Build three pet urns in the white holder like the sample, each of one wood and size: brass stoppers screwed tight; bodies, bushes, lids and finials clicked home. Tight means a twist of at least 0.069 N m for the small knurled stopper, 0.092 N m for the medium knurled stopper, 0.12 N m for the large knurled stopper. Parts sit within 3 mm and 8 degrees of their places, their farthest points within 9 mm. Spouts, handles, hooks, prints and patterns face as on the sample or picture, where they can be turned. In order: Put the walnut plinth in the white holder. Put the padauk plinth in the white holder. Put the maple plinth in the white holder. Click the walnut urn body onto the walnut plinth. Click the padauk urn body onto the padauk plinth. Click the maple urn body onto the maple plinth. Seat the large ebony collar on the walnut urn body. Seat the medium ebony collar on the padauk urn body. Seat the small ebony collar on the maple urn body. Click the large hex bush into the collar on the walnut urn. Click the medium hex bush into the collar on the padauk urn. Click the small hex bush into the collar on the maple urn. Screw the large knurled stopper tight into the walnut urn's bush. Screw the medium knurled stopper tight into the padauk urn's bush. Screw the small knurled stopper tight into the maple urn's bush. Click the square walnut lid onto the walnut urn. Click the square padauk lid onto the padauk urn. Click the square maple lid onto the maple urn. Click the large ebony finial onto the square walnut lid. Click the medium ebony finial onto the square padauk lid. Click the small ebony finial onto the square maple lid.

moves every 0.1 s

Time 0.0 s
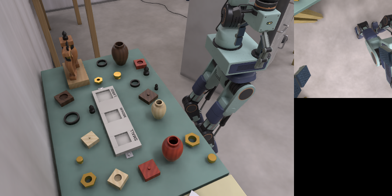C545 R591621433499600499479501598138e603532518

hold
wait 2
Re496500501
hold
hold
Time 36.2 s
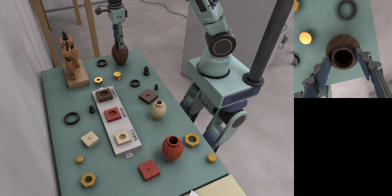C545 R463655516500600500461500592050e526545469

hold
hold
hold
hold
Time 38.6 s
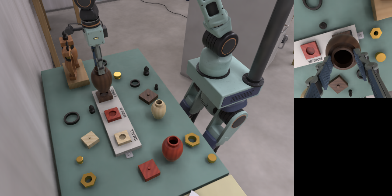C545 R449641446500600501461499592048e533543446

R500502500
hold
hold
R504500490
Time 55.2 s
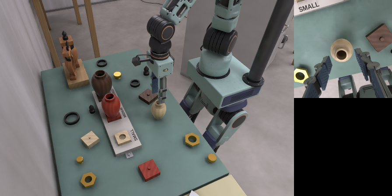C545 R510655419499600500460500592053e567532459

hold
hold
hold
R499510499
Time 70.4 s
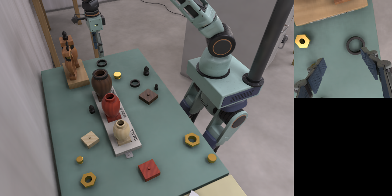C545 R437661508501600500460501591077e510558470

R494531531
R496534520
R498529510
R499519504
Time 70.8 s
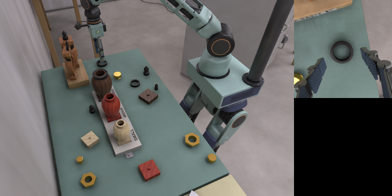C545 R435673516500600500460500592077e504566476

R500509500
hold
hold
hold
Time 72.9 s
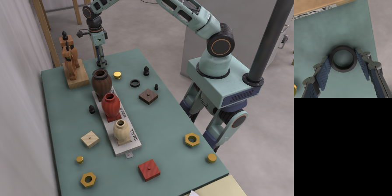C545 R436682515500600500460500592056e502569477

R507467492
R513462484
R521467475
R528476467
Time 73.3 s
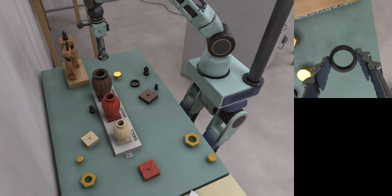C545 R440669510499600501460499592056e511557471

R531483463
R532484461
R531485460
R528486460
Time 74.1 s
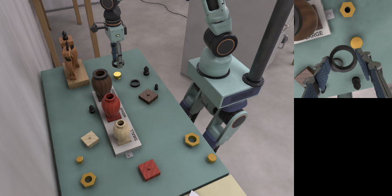C545 R465654473499600501460499592056e539539458

R509485451
R505485450
R501486451
R497486452
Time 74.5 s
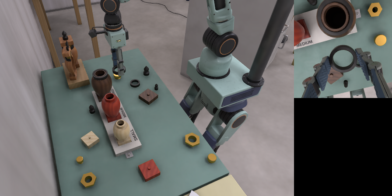C545 R468648452499600501460499592056e546536455

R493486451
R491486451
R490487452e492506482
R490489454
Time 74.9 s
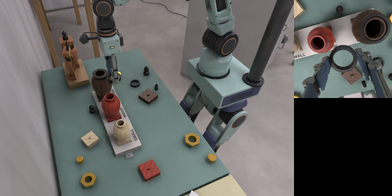C545 R465642433500600500460499592056e544538448

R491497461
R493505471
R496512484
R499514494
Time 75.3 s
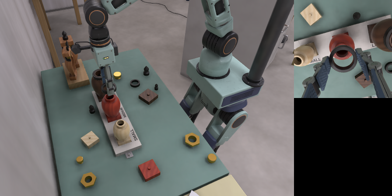C545 R462643417500600500460500592056e540541442

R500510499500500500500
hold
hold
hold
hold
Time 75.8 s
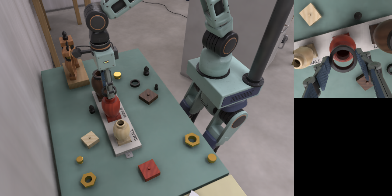C545 R462645417500600500460500592055e539541442

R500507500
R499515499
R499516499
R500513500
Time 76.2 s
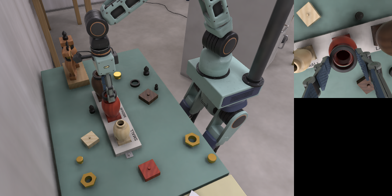C545 R461651417500600500460500592055e537542441

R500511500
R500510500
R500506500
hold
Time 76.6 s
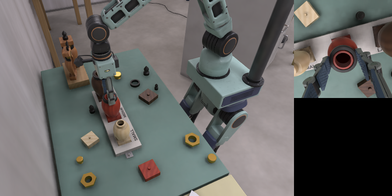C545 R461654417500600500460500592055e536543440

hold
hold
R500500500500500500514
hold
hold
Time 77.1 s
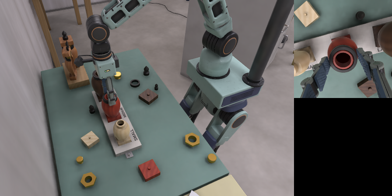C545 R462654417500600500460500592061e536543440

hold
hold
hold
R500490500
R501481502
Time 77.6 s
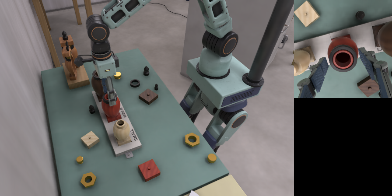C545 R462653417500600500460500592069e536543440

R503476508
R506478515
R510491526
R514506535
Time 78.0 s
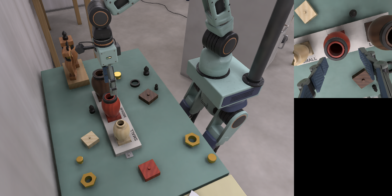C545 R463644421499600500460500592069e542539445

R516517540
R516521541
R516523541
R516524541
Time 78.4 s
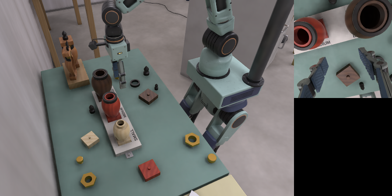C545 R471653441500600500460500592069e545537451

R517524541
R517523541
R516523541
R516523540
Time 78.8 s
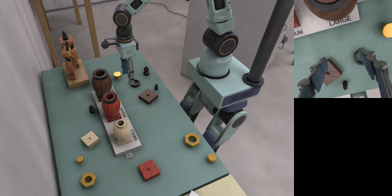C545 R477662457500600500460500592069e545537456

R515523537
R513522532
R508519520
R503515509500500500500
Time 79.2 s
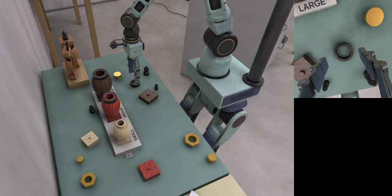C545 R483673473500600500460500592069e541538459

R501509502
hold
hold
hold
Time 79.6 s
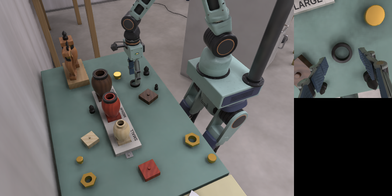C545 R484676473500600500460500592069e539539459

R499509499
R498518498
R498520498
R500516499
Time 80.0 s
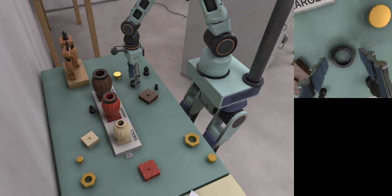C545 R483682473500600500460500592069e534541458

R501509500
R500502500500500500500
hold
R500500500500500500469
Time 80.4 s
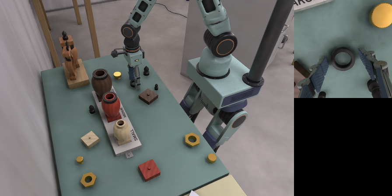C545 R483684473500600500460500592069e532542458

hold
hold
hold
hold
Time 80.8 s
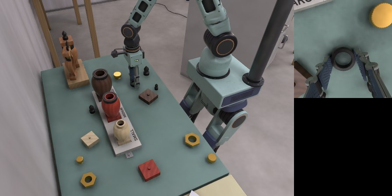C545 R483684473500600500460500592049e532542458

hold
hold
hold
R500489498
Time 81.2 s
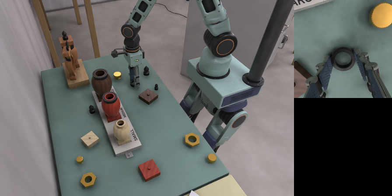C545 R483684473500600500460500592048e532542458

R501479494
R504475481
R506477466
R507479455
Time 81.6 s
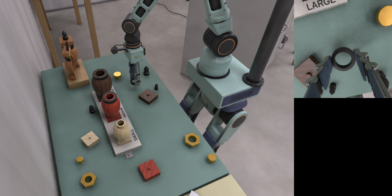C545 R484674464500600500460500592048e542538456

R508481450
R507482448
R505482447
R502482448
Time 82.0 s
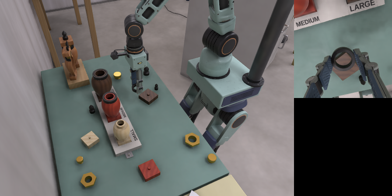C545 R488666442500600500460499592048e550535453

R498482448500500499500
R494482448
R491482447
R489482448
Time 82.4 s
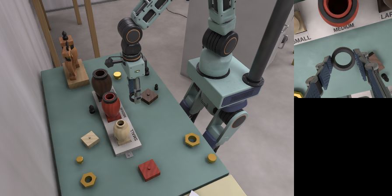C545 R486658419501600501460499592048e550536447

R486481449e492506479
R482482451
R481483453
R482486458
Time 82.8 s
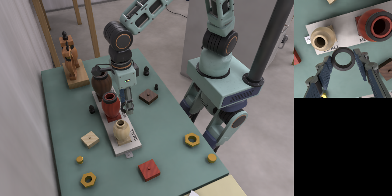C545 R479650398501600501460499592048e545540437

R485490464
R490499477
R495508488
hold
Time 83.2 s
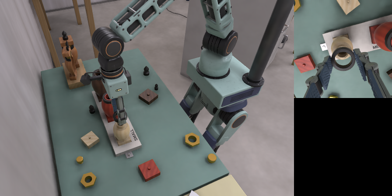C545 R475649387501600501460500592048e541544431

hold
R500500500
hold
R500502500
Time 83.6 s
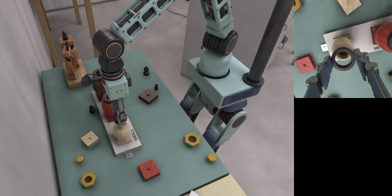C545 R474650386500600500460500592048e541544431

R500507500
R500514500
R499516500
R499514500
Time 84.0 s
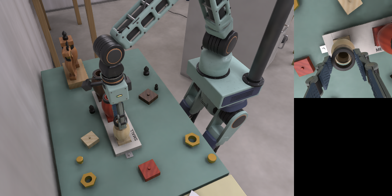C545 R474654386501600500460500592048e539545430

R500511501
R500509501
R500506500
hold
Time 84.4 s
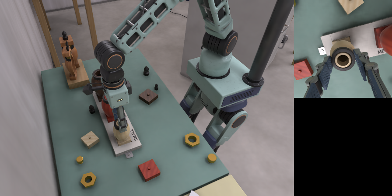C545 R474658387500600500460500592048e538546429

hold
hold
hold
R500500500500500500514
hold
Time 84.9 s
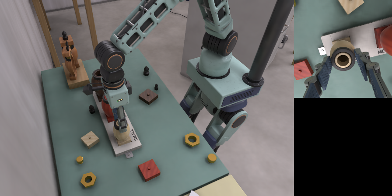C545 R474658386500600500460500592056e538546429

R500500500
hold
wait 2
R501491500500500500512
R503481500
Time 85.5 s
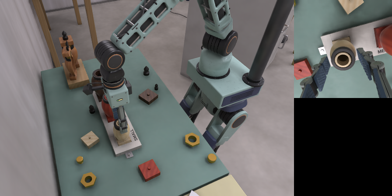C545 R474657386500600500460500592064e539546429

R511478500
R521483499
R534496499
R543508499500499500500
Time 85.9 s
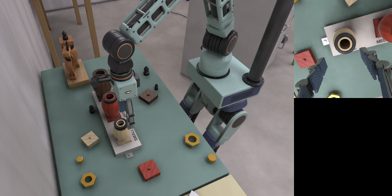C545 R481650386500600500460500592074e546541434

R548515499
R549516499
R549516499
R549516499
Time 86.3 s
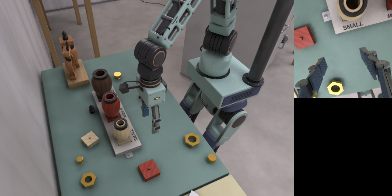C545 R504657386500600500459500591074e555537438

R549516499
R549516499
R548516499501499500500
R547515499
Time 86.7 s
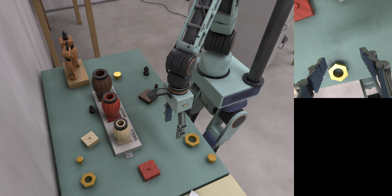C545 R526665386499600500459500591074e561535440

R543515499
R537515499
R524516500
R511515500
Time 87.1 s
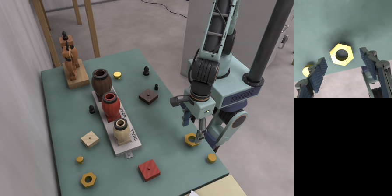C545 R542671386499600500458499591074e564535439

R503509500
hold
hold
hold
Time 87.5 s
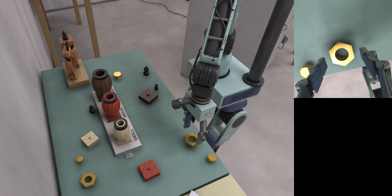C545 R542674386500600500458500591074e564536437

R500508499
R500516498500501500500
R500518499
R500514500
